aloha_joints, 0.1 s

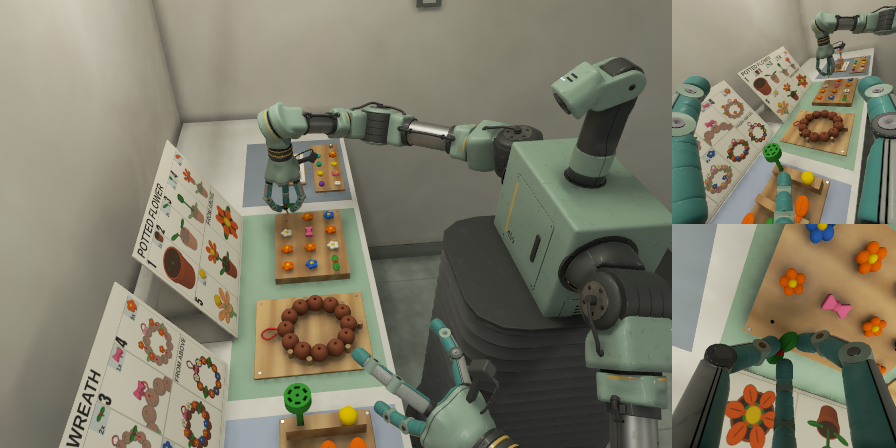R joints 77 46 -61 78 128 -137 -8, 563 -365 88, 0 -1 -100, 5 100 -1, 19, tips 0 -13 146, 18 11 146, -16 10 145. L joints 12 52 31 124 -86 80 -125, 407 290 294, 52 -85 -7, -82 -52 23, 142, tips 0 82 147, 71 -41 147, -71 -41 147. Torso joints 253. Base. Camera 515 683 871, -6 -77 -63, -100 9 -1
[0.206, 0.901, 0.541, 2.157, -1.495, 1.400, -2.181, 1.00, 0.000, 0.082, 0.147, 0.071, -0.041, 0.147, -0.071, -0.041, 0.147, 1.350, 0.804, -1.069, 1.357, 2.232, -2.383, -0.146, 0.13, 0.000, -0.013, 0.146, 0.018, 0.011, 0.146, -0.016, 0.010, 0.145, 0.253, 0.000, 0.000, 0.000]

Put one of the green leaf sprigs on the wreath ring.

[0.206, 0.901, 0.540, 2.157, -1.495, 1.400, -2.181, 1.00, 0.000, 0.082, 0.147, 0.071, -0.041, 0.147, -0.071, -0.041, 0.147, 1.411, 0.781, -1.172, 1.401, 2.283, -2.356, 0.098, 0.03, 0.000, -0.008, 0.143, 0.014, 0.005, 0.144, -0.015, 0.007, 0.144, 0.253, 0.000, 0.000, 0.000]
